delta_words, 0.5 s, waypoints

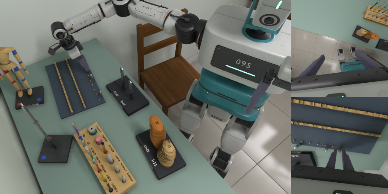R -314 834 831, 23 97 12, -44 0 90, 21. L 330 467 283, 0 100 0, -86 0 51, 128. Base. Camera 884, 0 80 60, 100 0 0

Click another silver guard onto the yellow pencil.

R right 2 down 23 away 1 tipaway 0 L right 0 B500500500
